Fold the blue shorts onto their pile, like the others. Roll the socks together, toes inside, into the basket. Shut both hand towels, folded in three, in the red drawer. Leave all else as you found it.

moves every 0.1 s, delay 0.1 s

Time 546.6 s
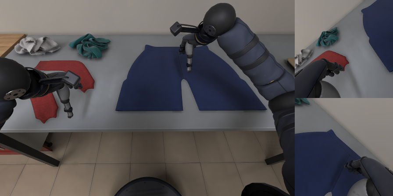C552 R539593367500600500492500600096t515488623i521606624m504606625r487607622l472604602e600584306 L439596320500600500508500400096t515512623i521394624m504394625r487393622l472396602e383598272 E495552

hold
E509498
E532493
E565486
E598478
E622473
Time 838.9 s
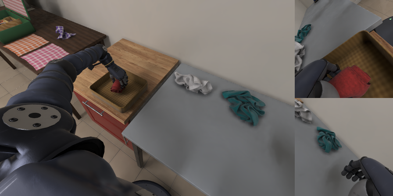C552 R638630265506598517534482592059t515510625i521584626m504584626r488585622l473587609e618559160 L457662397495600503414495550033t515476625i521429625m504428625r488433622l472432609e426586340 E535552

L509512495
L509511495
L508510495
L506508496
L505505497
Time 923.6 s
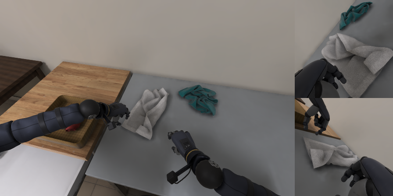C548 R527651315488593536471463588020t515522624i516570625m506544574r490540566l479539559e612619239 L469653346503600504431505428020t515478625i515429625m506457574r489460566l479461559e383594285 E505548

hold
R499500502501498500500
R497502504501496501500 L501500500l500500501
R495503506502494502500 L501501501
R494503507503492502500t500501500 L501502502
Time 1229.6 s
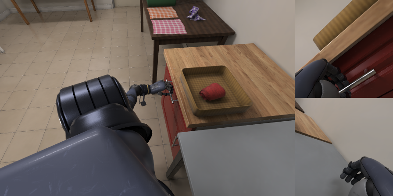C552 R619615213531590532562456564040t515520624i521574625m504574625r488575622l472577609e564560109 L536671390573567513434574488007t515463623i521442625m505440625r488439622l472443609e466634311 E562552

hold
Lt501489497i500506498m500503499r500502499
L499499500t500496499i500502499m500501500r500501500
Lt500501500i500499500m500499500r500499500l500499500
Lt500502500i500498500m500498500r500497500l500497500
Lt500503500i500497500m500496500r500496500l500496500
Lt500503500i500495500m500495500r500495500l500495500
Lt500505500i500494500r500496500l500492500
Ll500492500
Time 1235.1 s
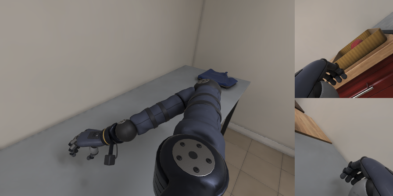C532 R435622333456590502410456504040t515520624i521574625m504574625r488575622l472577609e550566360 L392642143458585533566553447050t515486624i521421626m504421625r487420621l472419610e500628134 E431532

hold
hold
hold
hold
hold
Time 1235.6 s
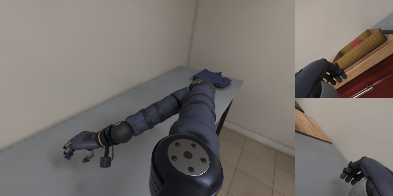C532 R434622332456590502410456503040t515520624i521574625m504574625r488575622l472577609e548566360 L393642141458585532567553448050t515486624i521421626m504421625r487420621l472419610e501628134 E430532

hold
hold
hold
hold
hold
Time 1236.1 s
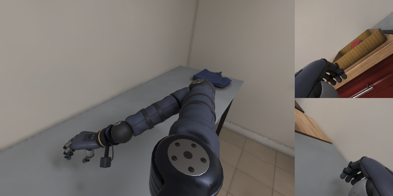C532 R434622332456590502410456503040t515520624i521574625m504574625r488575622l472577609e548566360 L393642141458585532567553448050t515486624i521421626m504421625r487420621l472419610e501628134 E430532

done
